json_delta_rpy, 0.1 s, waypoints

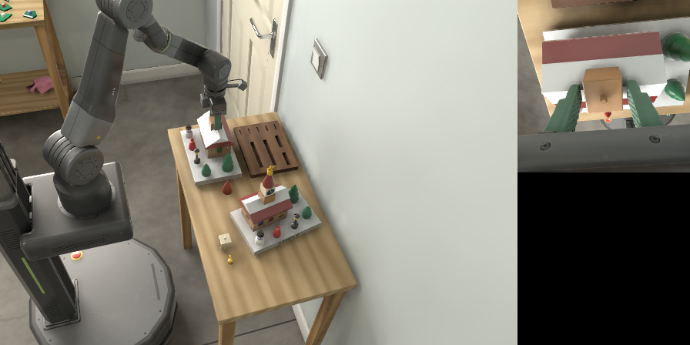R 494 181 137, -1 -1 -100, 0 -100 1, 48. Base. Camera 210 -938 1273, 24 59 -77, 95 -30 7

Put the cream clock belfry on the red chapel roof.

{"arm": {"position": {"x": -0.7, "y": -9.3, "z": 45.9}, "rotation": {"roll": 0.3, "pitch": -0.2, "yaw": -0.1}}, "base": {"forward": 0.1, "left": 0.0, "turn_left": 0.0}}
